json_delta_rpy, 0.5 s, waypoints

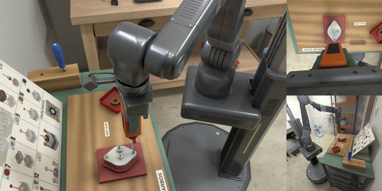R 289 419 1068, 5 2 -100, 46 -89 1, 42. Base. Camera 178 780 1564, 15 -67 -73, -98 -22 0

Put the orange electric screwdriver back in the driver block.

{"arm": {"position": {"x": 17.0, "y": -10.6, "z": 48.2}, "rotation": {"roll": 0.2, "pitch": -0.1, "yaw": 0.0}, "grip": 0.29}}
